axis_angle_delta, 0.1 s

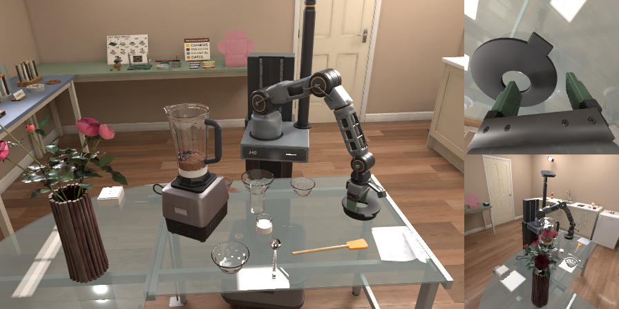R 330 395 66, 0 -1 -100, 84 -54 0, 78. Base. Camera 1635 140 927, -88 -17 -45, -18 98 -3

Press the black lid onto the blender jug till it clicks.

position: 0.0 0.1 -2.0; rotation: 0.19 -0.10 -0.98 0.3
base: 0.0 0.0 0.0
